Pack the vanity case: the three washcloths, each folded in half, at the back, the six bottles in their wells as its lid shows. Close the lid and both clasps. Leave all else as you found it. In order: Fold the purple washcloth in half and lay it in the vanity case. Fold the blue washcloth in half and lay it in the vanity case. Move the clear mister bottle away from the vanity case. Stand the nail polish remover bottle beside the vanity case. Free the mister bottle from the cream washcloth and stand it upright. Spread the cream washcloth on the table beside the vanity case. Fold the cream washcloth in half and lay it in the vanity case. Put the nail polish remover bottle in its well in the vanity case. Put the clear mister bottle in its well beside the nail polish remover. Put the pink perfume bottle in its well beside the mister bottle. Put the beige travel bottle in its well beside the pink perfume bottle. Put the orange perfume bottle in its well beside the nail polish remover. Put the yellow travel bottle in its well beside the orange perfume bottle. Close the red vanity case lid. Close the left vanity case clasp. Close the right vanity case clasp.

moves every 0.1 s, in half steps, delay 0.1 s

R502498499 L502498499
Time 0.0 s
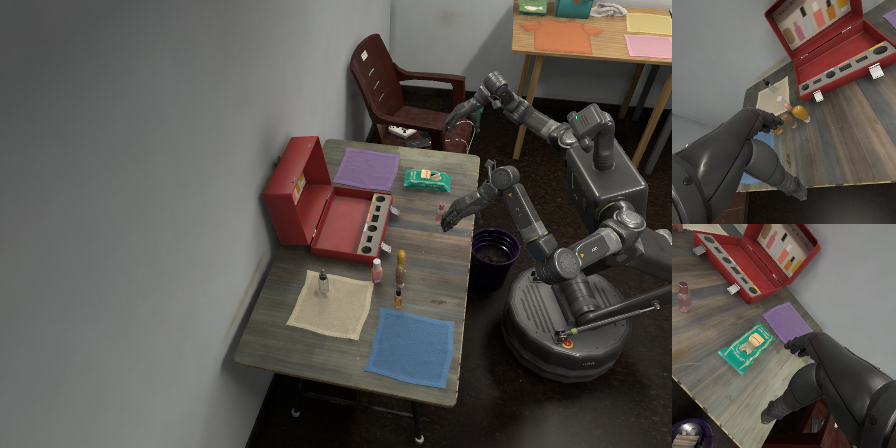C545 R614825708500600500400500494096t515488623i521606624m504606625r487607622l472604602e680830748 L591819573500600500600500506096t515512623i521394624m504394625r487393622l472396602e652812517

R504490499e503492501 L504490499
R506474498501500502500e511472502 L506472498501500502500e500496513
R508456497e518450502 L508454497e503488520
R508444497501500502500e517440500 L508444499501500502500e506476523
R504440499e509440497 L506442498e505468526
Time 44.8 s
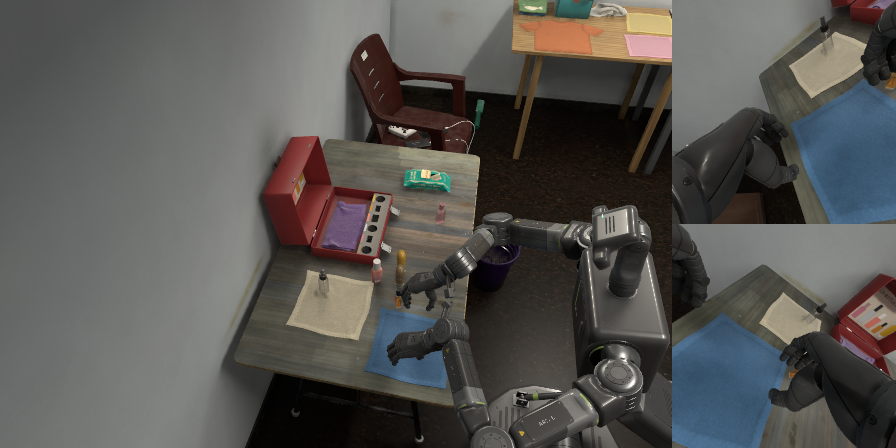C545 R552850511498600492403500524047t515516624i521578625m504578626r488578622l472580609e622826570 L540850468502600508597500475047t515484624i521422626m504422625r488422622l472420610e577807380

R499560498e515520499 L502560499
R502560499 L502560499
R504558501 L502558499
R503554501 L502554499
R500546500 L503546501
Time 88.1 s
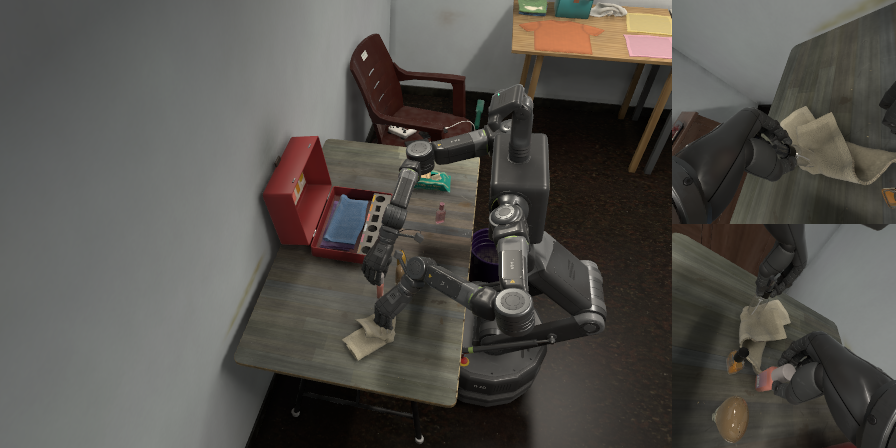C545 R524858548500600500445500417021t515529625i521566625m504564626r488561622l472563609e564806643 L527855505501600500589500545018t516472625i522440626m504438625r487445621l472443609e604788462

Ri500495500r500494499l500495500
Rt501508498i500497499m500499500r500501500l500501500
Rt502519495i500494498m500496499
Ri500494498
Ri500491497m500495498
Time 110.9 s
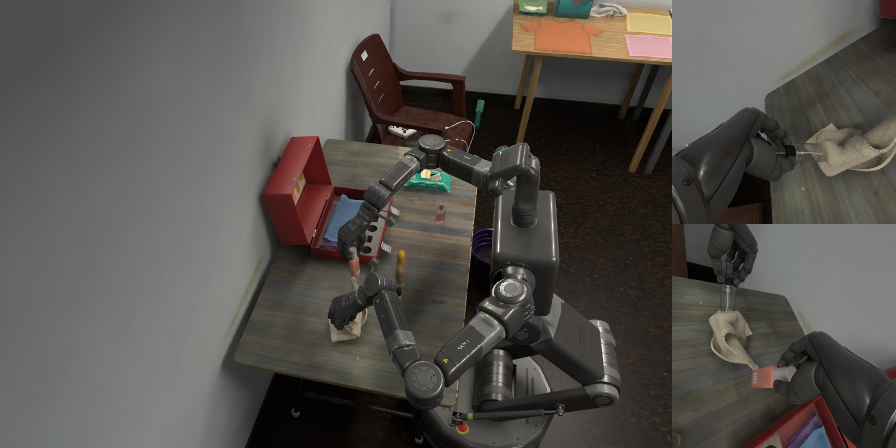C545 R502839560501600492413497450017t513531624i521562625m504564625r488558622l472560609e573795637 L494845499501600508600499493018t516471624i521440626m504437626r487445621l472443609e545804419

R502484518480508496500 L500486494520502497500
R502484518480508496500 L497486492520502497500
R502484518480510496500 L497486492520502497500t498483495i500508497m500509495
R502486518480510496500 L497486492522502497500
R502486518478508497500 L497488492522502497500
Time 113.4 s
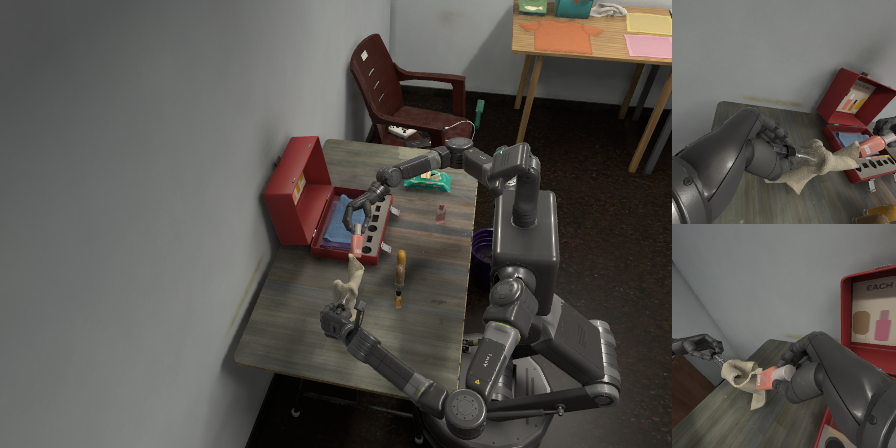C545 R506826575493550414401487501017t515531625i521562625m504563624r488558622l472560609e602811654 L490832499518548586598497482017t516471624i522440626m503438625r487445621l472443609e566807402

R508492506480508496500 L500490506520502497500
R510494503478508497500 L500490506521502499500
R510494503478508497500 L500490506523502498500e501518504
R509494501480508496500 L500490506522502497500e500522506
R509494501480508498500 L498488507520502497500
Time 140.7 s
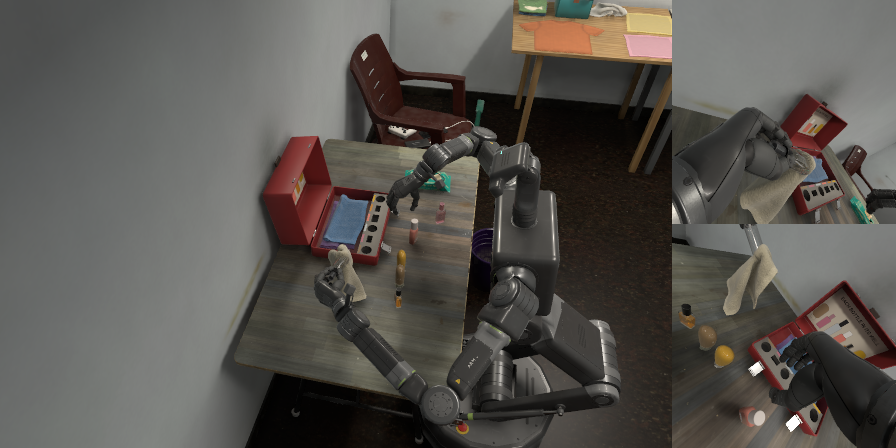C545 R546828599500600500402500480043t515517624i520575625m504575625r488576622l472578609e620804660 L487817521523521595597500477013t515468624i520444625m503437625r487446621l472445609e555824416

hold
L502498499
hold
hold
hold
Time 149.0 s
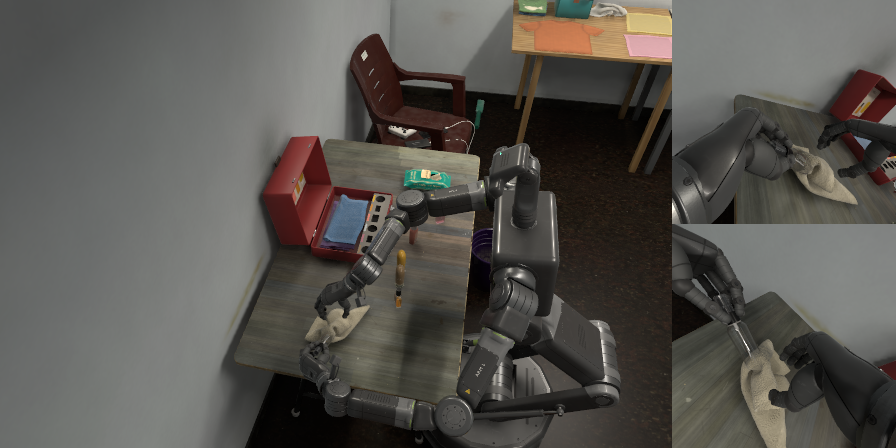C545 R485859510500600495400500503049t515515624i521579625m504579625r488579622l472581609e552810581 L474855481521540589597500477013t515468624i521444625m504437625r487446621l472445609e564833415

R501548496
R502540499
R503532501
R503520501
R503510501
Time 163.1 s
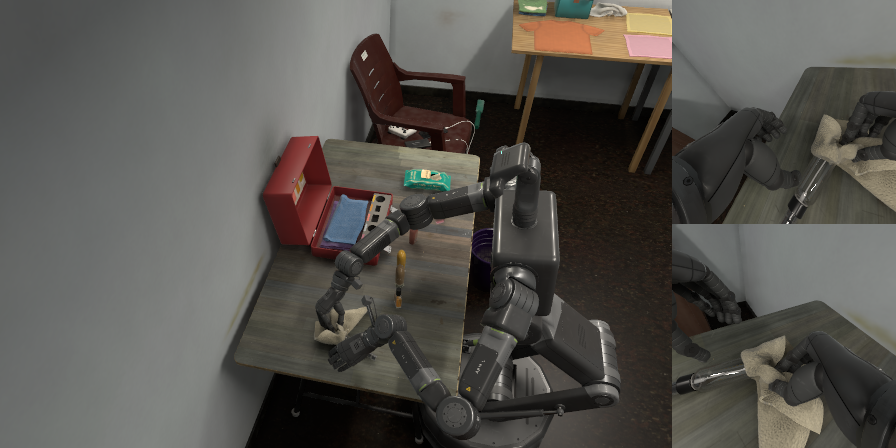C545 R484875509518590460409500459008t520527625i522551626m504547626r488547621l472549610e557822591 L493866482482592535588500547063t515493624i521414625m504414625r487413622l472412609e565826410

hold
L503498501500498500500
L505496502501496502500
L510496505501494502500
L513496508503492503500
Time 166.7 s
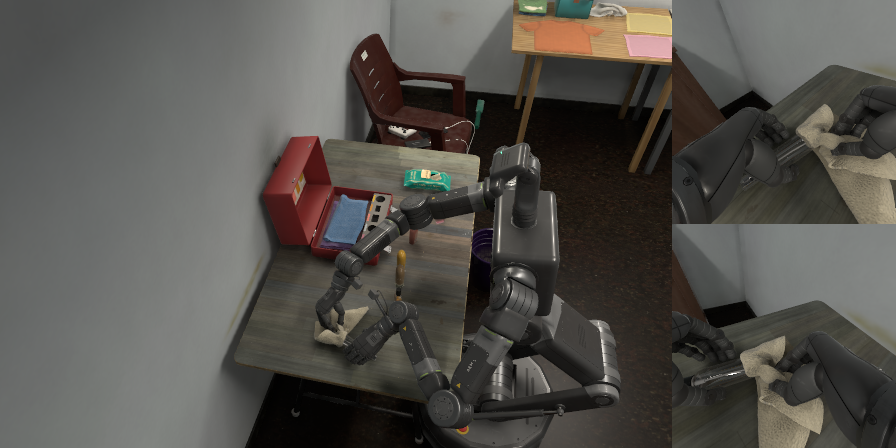C545 R484875509518590460409500459008t520527625i522551626m504547626r488547621l472549610e556823591 L500874493462587533566500575041t515482624i521426625m504426625r487425622l472424609e564843424

Lt500496500i500504500m500505500r500506500l501505500
Lt500496500i500504500m500505500r500506500l501505500
Lt500496500i500504500m500505500r500506500l500505500
Lt500501500i500499500m500505500r500506500l500505500
Lm500505500r500506500l500505500
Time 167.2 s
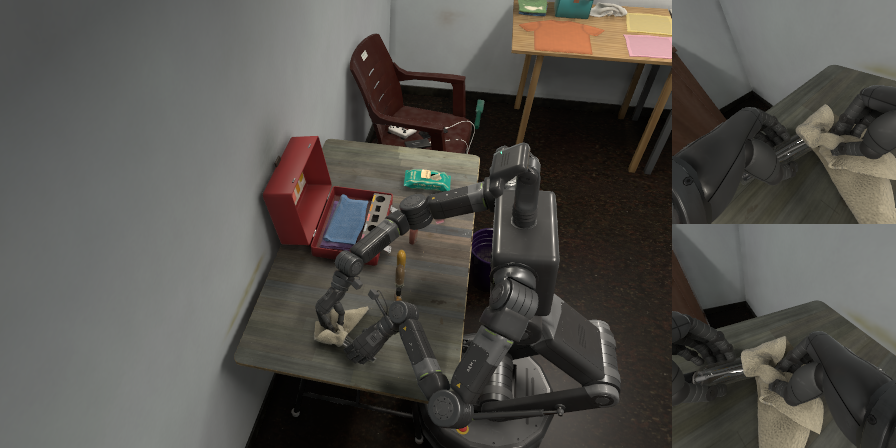C545 R484875509518590460409500459008t520527625i522551626m504547626r488547621l472549610e556823591 L500874493462587533566500575032t515479625i521430625m504434625r487434622l472433609e564843424

Lt501482496i499508498m500503498r500502500l500502500
Lt503464489i499517496m500506497
Lt505455480i499523492m500510495
Lt504458481m501512495r501506498
Li499526491m501515494r501509497l500501500
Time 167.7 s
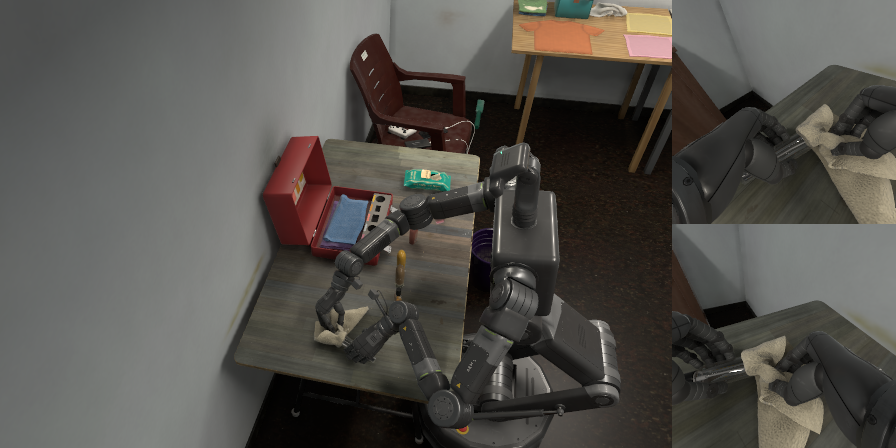C545 R484875509518590460409500459008t520527625i522551626m504547626r488547621l472549610e556823591 L500874493462587533566500575028t516474624i521430625m503433625r487436622l472436609e564843424

hold
Li500526491
hold
hold
hold
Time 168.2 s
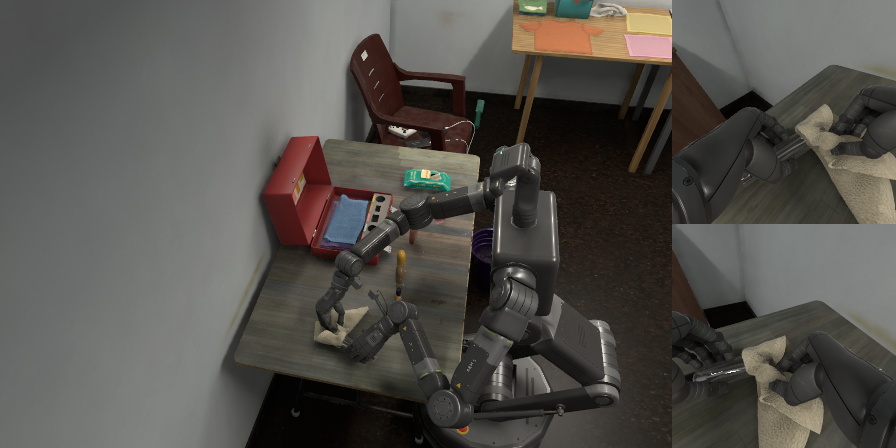C545 R484875509518590460409500459008t520527625i522551626m504547626r488547621l472549610e556823591 L500874493462587533566500575028t517475624i520431625m504435625r488438622l472436609e564843424

hold
Lt502458481m501513495
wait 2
R503500501
R504504499
R504506499
R505506496
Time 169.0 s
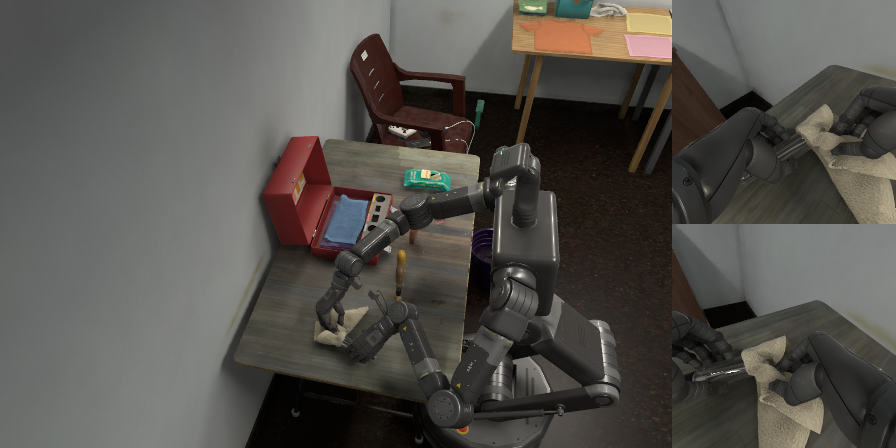C545 R484875509518590460409500459008t520527625i522551626m504547626r488547621l472549610e556823591 L500874493462587533566500575028t517475624i520431625m504435625r488438622l472436609e564843424

R505506496 Lt501458481
R506508498
hold
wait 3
R506508498 L502498499
L504498499
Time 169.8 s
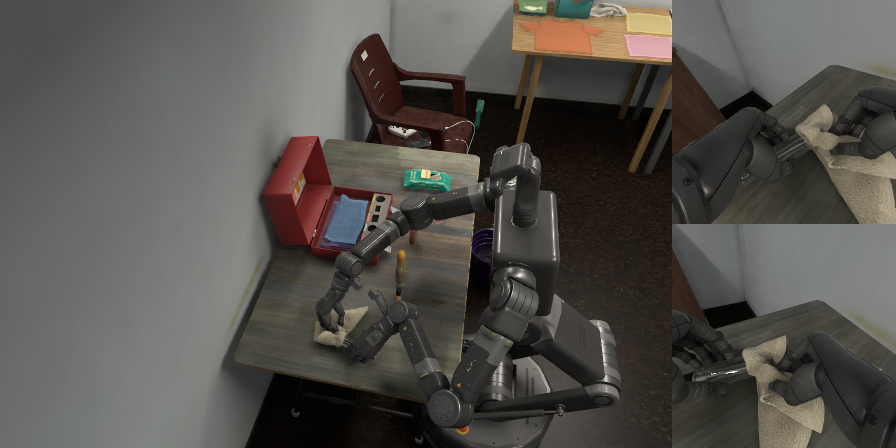C545 R484875509518590460409500459007t520527625i522551626m504547625r488547621l472549610e556823590 L500874493462587533566500575028t516475624i520431625m504434625r488438622l472436609e564843423

L504496499
L506496498t500458481
L506496498
L508496497
L508496497
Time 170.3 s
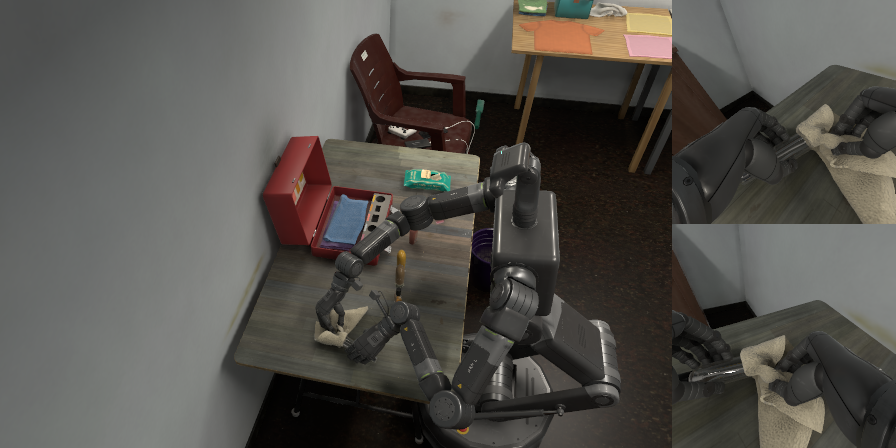C545 R484875509518590460409500459007t520527625i522551626m504547625r488546621l472549610e557823590 L501874492462587533566500575028t515475624i520431625m504434625r487438622l472436609e565843423

L508498497
L507498495
L507496495
L507496495
R504510501 L508496497
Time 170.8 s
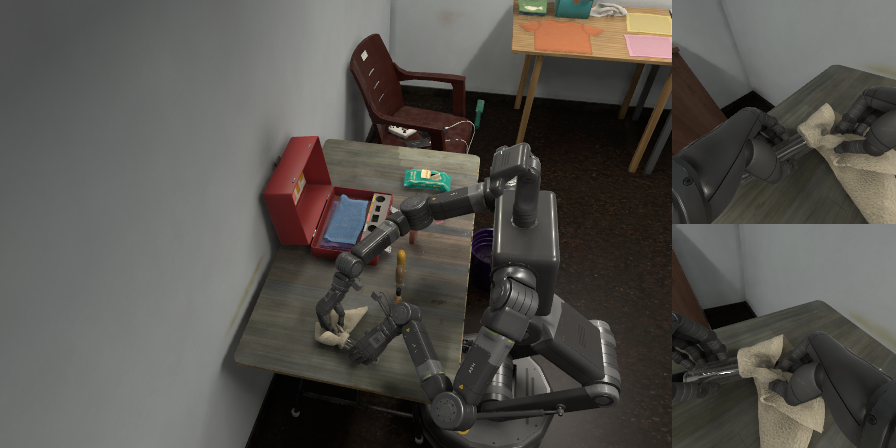C545 R485875509518590460409500459008t520527625i522551626m504547625r488546621l472549610e556823590 L503874491462587533566500575028t516475624i521431625m504434625r488438622l472436609e566842421

L508496497
R504508501 L509496495
L509496495
L507496495
L507498495
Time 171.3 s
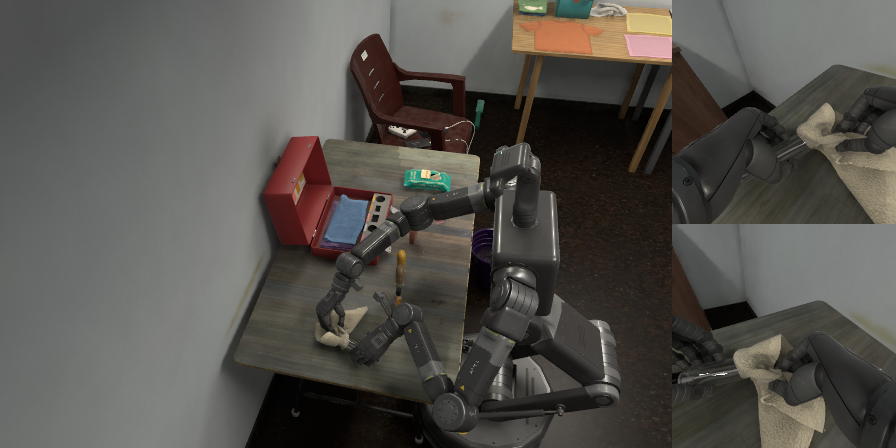C545 R485876508518590460409500459008t520527625i522551626m504547625r488546621l472549610e556823590 L504873490462586533566500575028t516475624i521431625m504434625r488438622l472436609e567842420

R503510503 L509498495
L509496495
L509496495
R502510506 L509496495
L511496494
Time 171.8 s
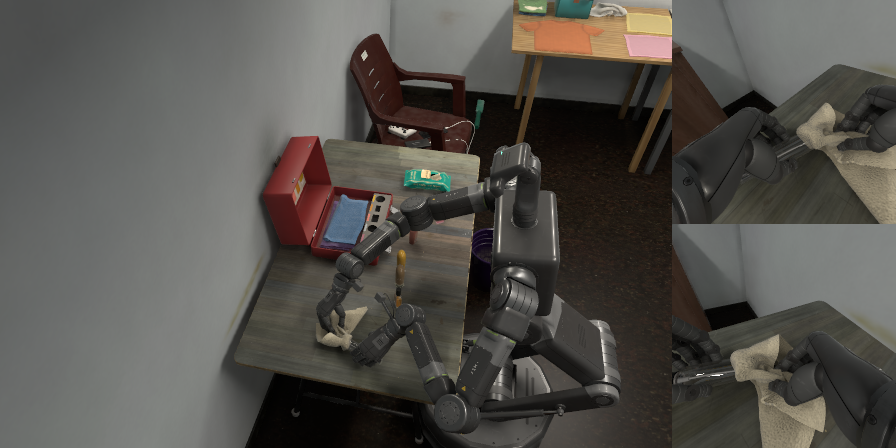C545 R485876508518590460409500459007t520527625i522551626m504547625r488546621l472549610e556823589 L505873489462586533566500575027t516475624i521431625m504434625r488438621l472436609e568841419

L511496494
R500512506 L510496492t499458481r500506498
L510496492
L510496492
L510498492
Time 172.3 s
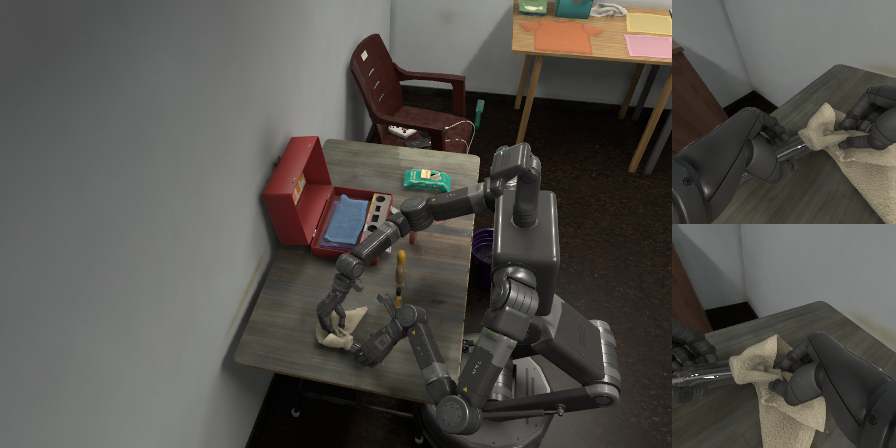C545 R485876507518590460409500459007t520526625i522551626m504547625r488546621l472549610e556823589 L506873488462586533566500575027t516475624i521432625m504434625r487438621l472436609e568841418

R499512511 L510498492
R499512511 L510496492
L512496492
L512496492
R498514513 L511496490
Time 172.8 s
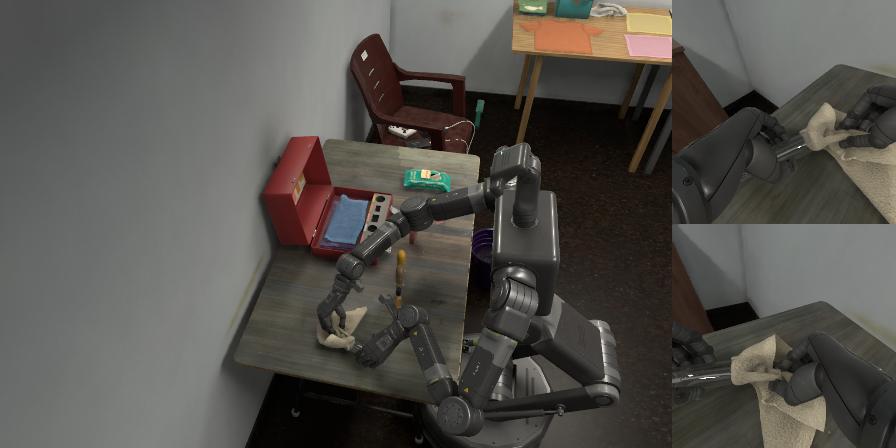C545 R486876507518590460409500459007t520526625i522551626m504547625r488546621l472549610e557823589 L508873487462586534566500575027t516475624i521432625m504434626r487438621l472436609e569840417

L511496490
R496514514 L513498489
L513498489
L511496490t498459481m500515493r501506498
L512496492
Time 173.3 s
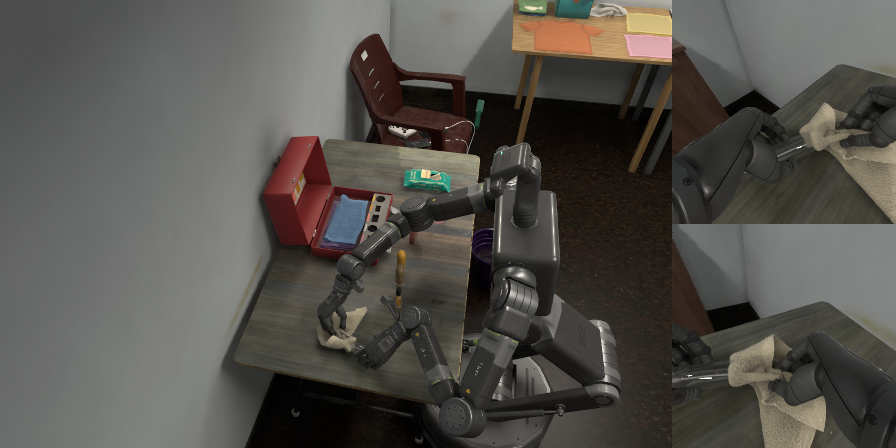C545 R486876506518590460409500458007t521526625i522551626m504547625r488546621l472549610e557824589 L509872486462586534566500575027t516475624i521432625m504434626r487438622l472436609e570839416

Le501490491
R493516517 L510498492t505457480i499523492m501513495
hold
hold
Lt500459480i499525491
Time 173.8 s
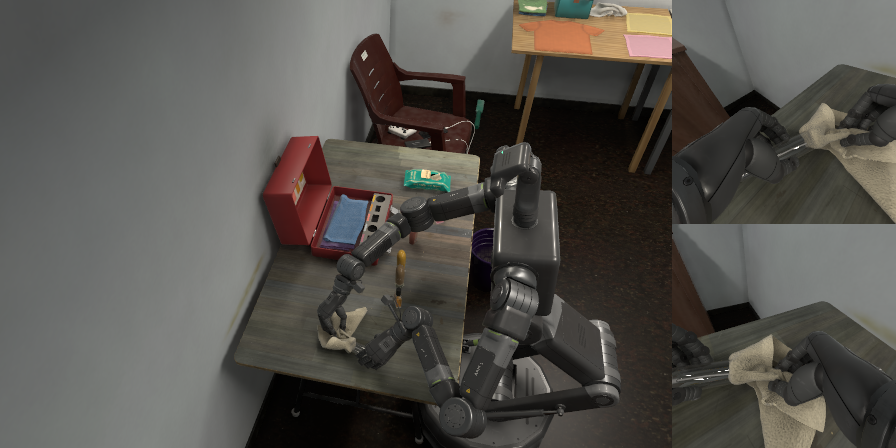C545 R486876506518590459409500458007t521526625i522551626m504546625r488545620l472549610e557823588 L509872486462586534567500575026t520474624i521431626m504434626r487438621l472436609e570839415

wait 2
Lt498460481m500514494
L507498491
hold
L507498491496496501500
L509498490t497460481
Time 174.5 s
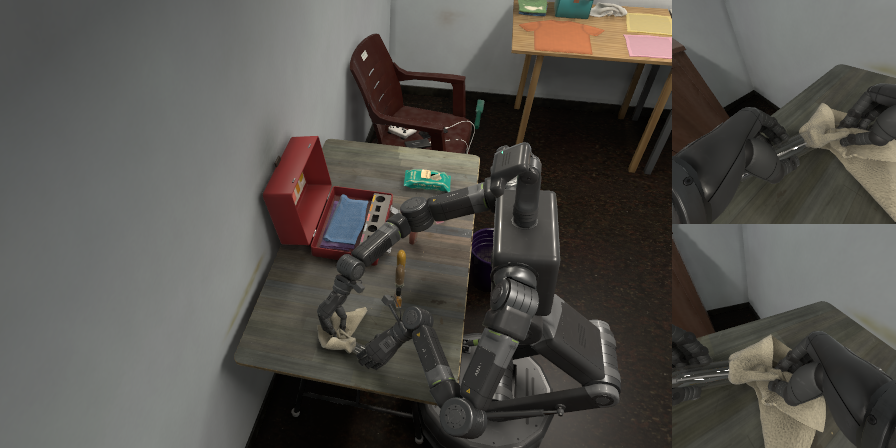C545 R486876506519589459409500458007t521526625i522551626m504546625r488545620l472549610e557823588 L509872486462586534567500574026t520473624i520431626m503434626r487438621l472436609e570838415

L511498490496498499500
L511498488494498500500t500459480i500524491
L511498488
R494516519 L511498488496498501500
L511498488494498502500
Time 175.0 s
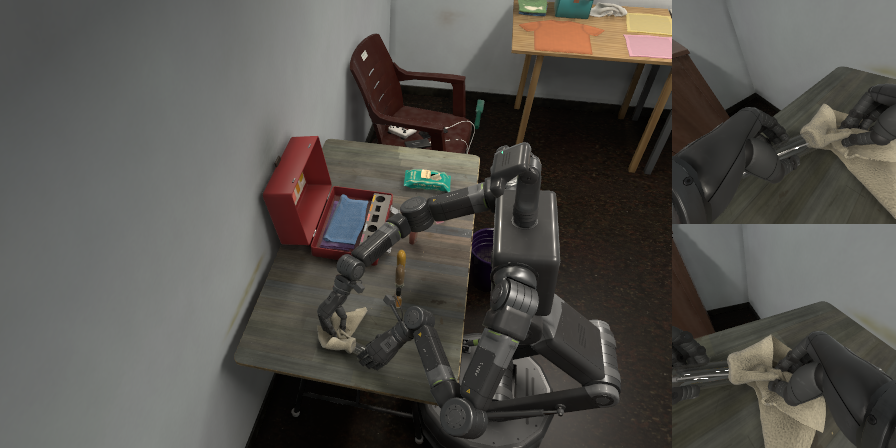C545 R486876506519589459409500458007t521526625i522551626m504546625r488545620l472549610e557824588 L510872486460586532566503575025t522473624i520432625m503434626r487439621l472437609e571839415

L511498490
L513498489494496500500
R494518519 L512498487
L512498487496498499500
L511498490494498500500
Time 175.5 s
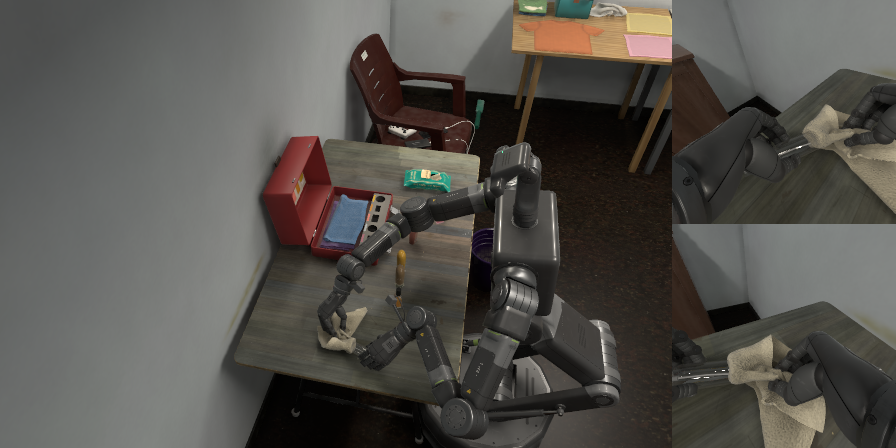C545 R486876506518589459409500458007t521526625i522551626m504546625r488545620l472549610e557824588 L511872485458586530566506575024t524472623i520432625m503433626r488441621l472437609e571839414

L511498490
L511498488494496500500
L512498485
L514498487494498502500
hold
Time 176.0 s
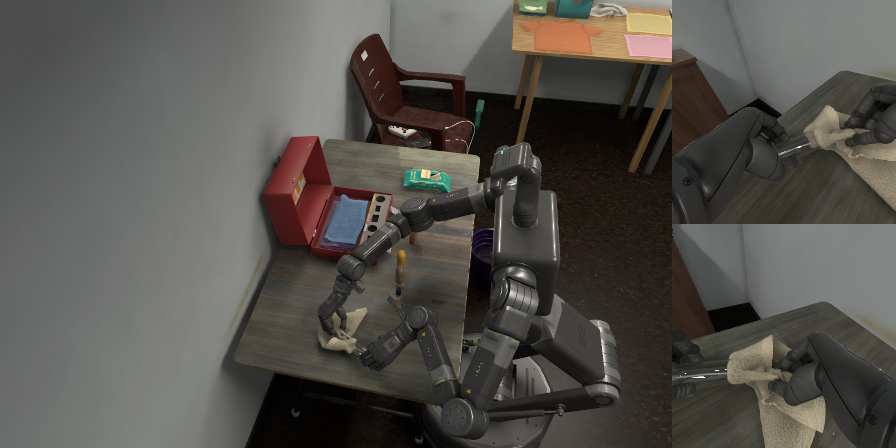C545 R486876505519589459409500458007t521526625i522551626m504546625r488545620l472549610e557824588 L511871484457586528566509575024t525472623i520432625m503433626r488441621l472437609e571839414

L512498487494496500500
L514498485
L514498485494496500500
Lt496462482
L512498487494496500500
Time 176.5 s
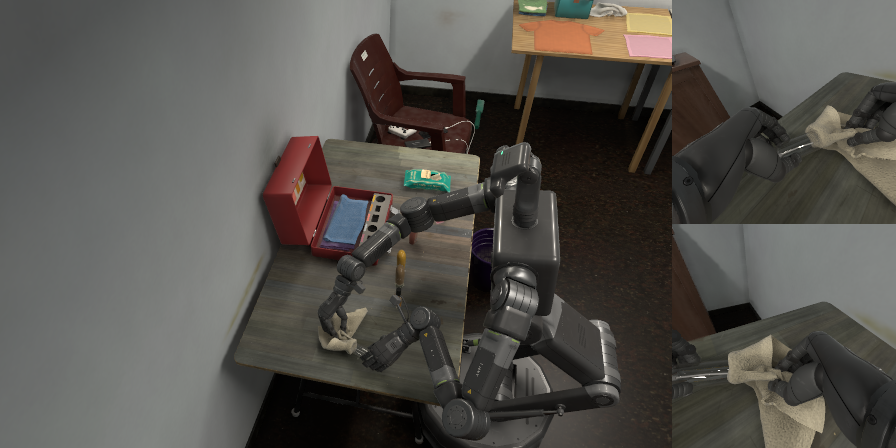C545 R487876505519589459409500458007t521526625i522551626m504546625r488545620l472549610e557824588 L512871483455585526566512575023t526471623i520433625m503433627r488441621l472437609e572839414

R491518522 L514498487494496500500
R491520522 L514498487
R498518513 L507496495497500503500t498482490i500516495m501508498r500502500l500505500
L502498499497500503500t498484491l500506500
Lt493514509i502497503m500496505r500501502
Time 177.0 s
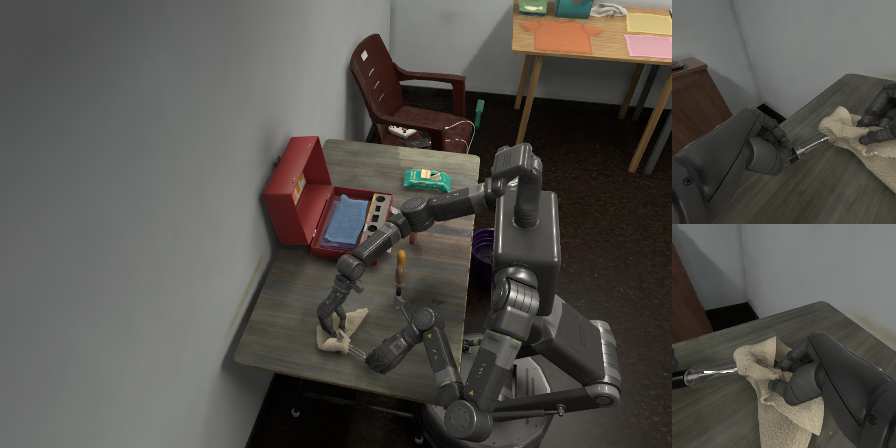C545 R486876506518590460409500459007t521527625i522551626m504546624r488544620l472549610e557824588 L515871480453585523564515575000t522449616i518442623m504450620r488444620l472439609e573839413

R498516513 Lt493512508i503499502m499496505r500502502l500506500
Lt494508506i502502501m499499503r500503501l500505500
R499516511 Lt498499501i501504500m500503500r500505500
Li500505500m500503500
Lt500498500i500505500r500502500
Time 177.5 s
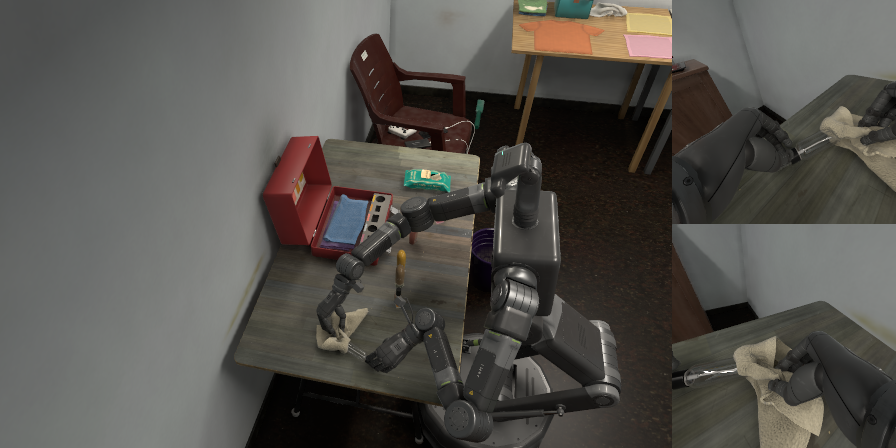C545 R485876507518590459409500459007t521527625i522551626m504546624r488545620l472549610e557824589 L515871480453585522564516575000t515458624i521444625m504448625r488448622l472447609e573839413

Li500505500e523520505
Lt502483493i499509496m501504498e543540513
Lt504467483i499517492m501509496e550546516
R499516511 Lt504467482i499517491m501509495e550548523
Lt503479490i496512495m500506497e554548528
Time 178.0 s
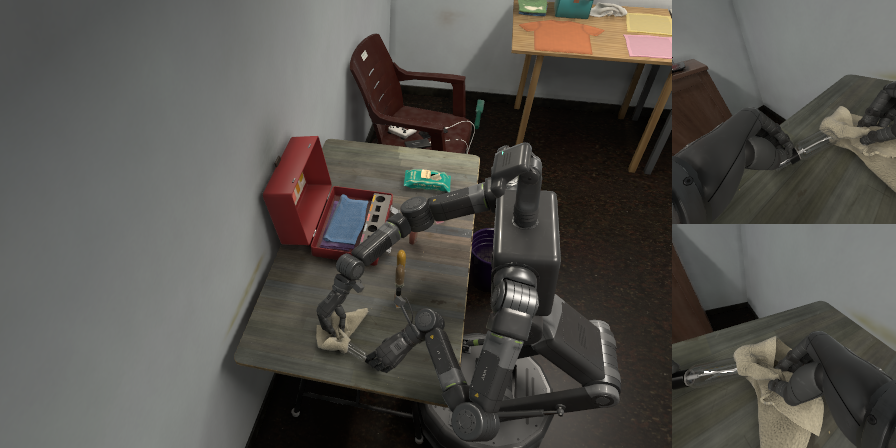C545 R485876507518590460409500459007t521527625i522551626m504546624r488545620l472549610e557823589 L515871481453585523564515575000t515453623i524448625m504450625r488449622l472447609e580845416

L501500502t501497498i497503499m500503499e555548532
Lt501505502i501500501m500501500e558548539
Lt500509503i501498502m500500501e558548545
Lt500509502e558546552
Lt499509502i501498501m500499501e558542558
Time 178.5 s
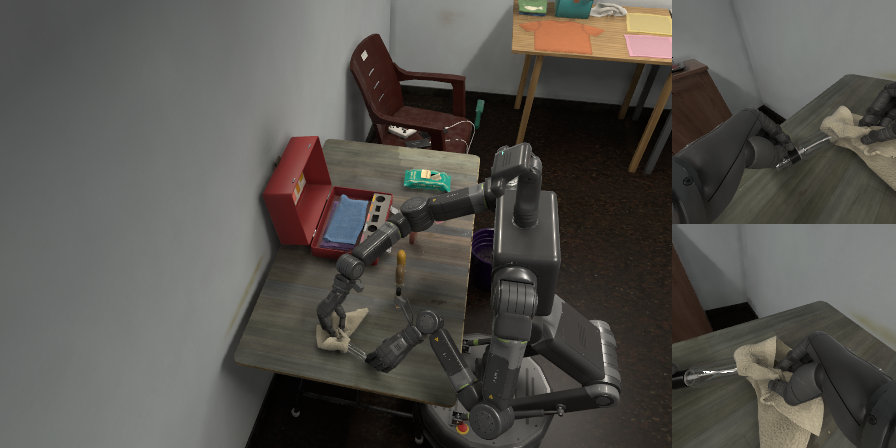C545 R485876507518590459409500459007t521527625i522551626m504546624r488545620l472549610e557824589 L515871481453585523565515575000t514446620i523449626m503452625r488449622l472447609e597860428

Le556540565
Lt498507501e554536570
L500500500t498508501i502496501m499498501e553532573
L500498500t497513503i502492502m499493502r499495501l499496501e536520555
L500494500t497528504i503478503m499479503r499481502l498483502e514508527
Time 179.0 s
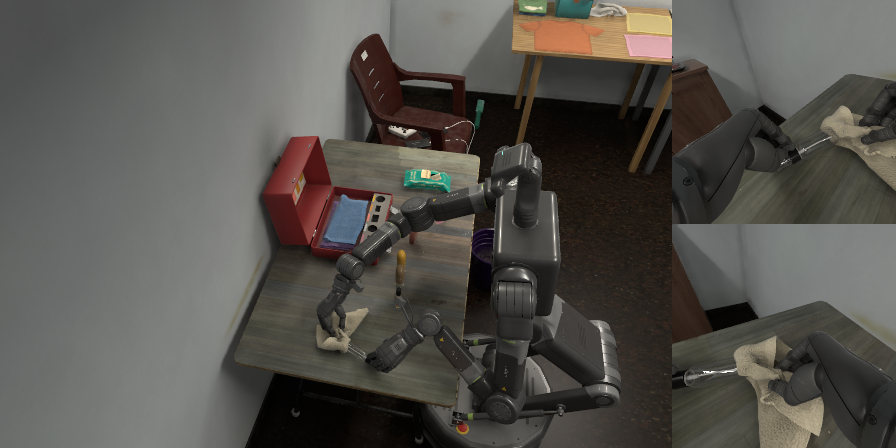C545 R485876507518590459409500459007t521527625i522551626m504546624r488545620l472549610e557824589 L515871481453585523565515575000t514448618i524450626m503453625r488449622l472447609e609868443

L499484503t497542503i502467504m498466503r499471501l499473501e494502508
L499478503t499537502i502471502m500474501r501473499l501474499e487500505
L499470503i500481499m502485499r501484498l502486498e479502507
L499462503t501507500i498491498m502492498l502492498e474502509
L497462503t501501501i497496498e471502508
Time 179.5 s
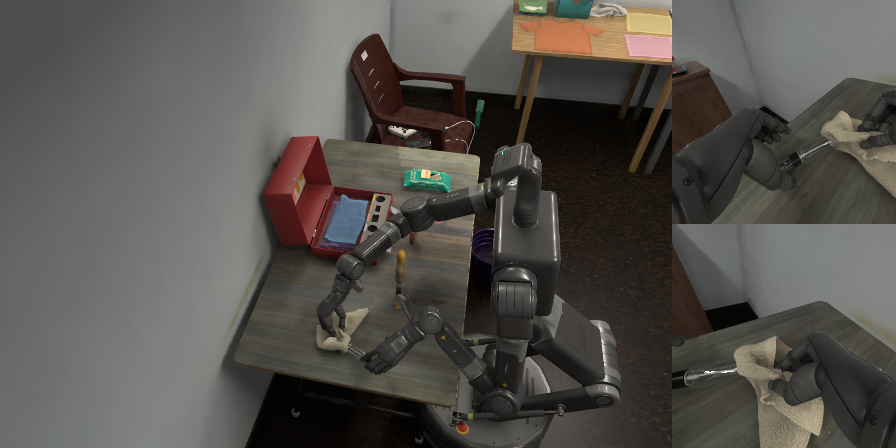C545 R485876507518590460409500459007t521527625i522551626m504546624r488545620l472549610e557824589 L515866480453585523564516575060t512492622i526415629m503419627r488416622l472416610e607870447

L497464503498502501500t501500501i497500498
R499514511 L497470503491512503500t502499501l500499500
L495476504483522506500
R499516509 L493482505480526509500i499500499
L493486505480528509500
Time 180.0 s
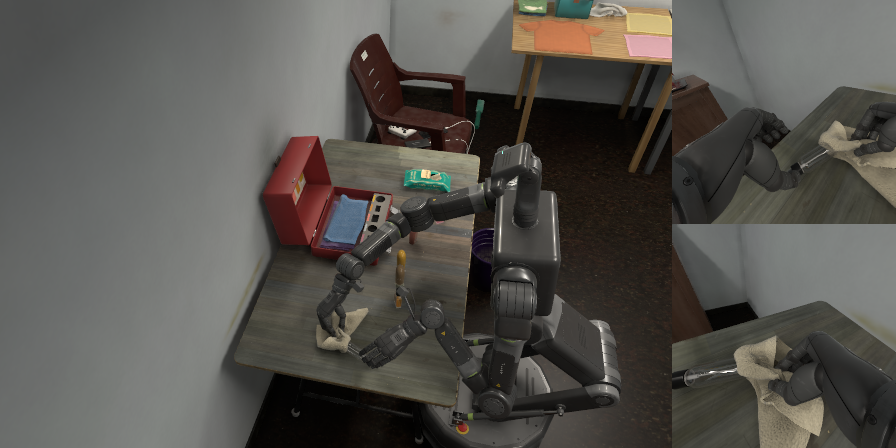C545 R485876507518590460409500459007t521527625i522551626m504546624r488545620l472549610e557824589 L514858481453586521570522568062t514492623i522415626m504415625r488415622l472412609e603869445

L493490505480528509500t501499501i499500499
L491490505480530509500
R499514511 L491490505480530509500e494468441
L493490505480528509500e492464441
L493490505480528509500e496462444
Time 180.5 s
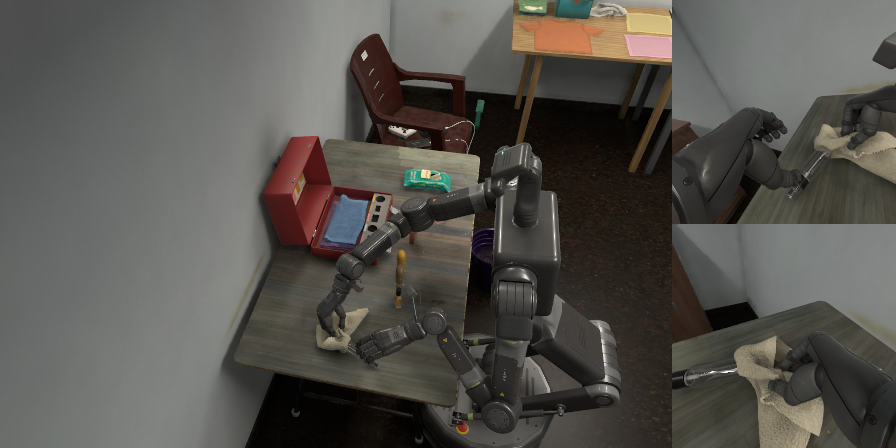C545 R485876507518590460409500459007t521527625i522551626m504546624r488545620l472549610e557824589 L512855481450585517583541539061t515491624i521415625m504415625r488415622l472412609e602860427

L493488505480528509500
R501514508 L493488505480528509500
L493490505480528509500
L491490505478530510500
L493492505478530510500
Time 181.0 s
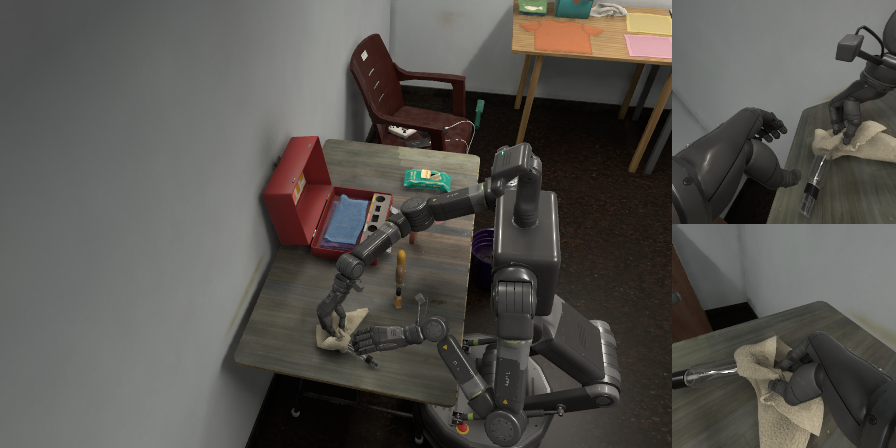C545 R485876507518590460409500459007t521527625i522551626m504546624r488545620l472549610e557824589 L510852482447584515585552508061t515491624i521415625m504415625r488415622l472412609e600849414

L495494504480528509500
L495494504480528509500
L495496504481528511500
L497498503482526515500
L499502503481526517500
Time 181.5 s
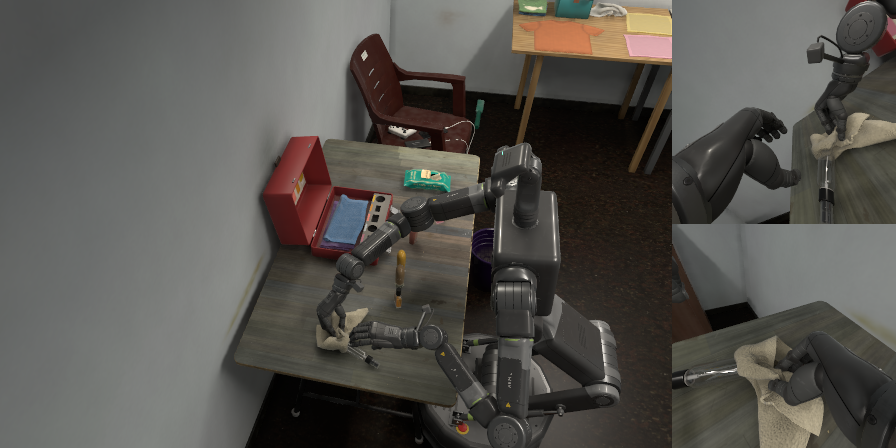C545 R485876507518590460409500459007t521527625i522551626m504546624r488545620l472549610e557824589 L509851482444581513579558479061t515491624i521415625m504415625r488415622l472412609e598839405

L499504504481526517500
L499504504482526517500
L501506502482526517500
L501506502481526517500
L501506504480526515500
